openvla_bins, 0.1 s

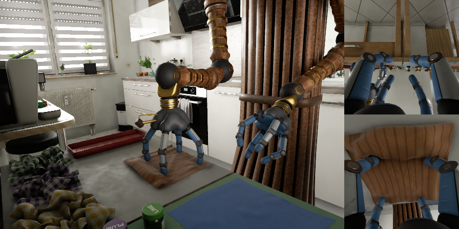R 1 150 808, 5 97 22, 28 -23 93, 164, tips 0 -92 178, 91 1 179, 0 91 179, -92 0 179. L 269 120 776, -62 70 -34, 78 59 -20, 70, tips 0 44 179, 45 0 179, 0 -45 179, -45 0 179. Base. Camera 1100, -5 -97 -22

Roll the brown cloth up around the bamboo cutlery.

131 127 130 128 128 128 214 128 128 128 128 128 128 128 128 128 128 128 128 128 128 128 128 128 128 91 128 128 128 128 128 128 128 128 128 128 128 128 128 128 128
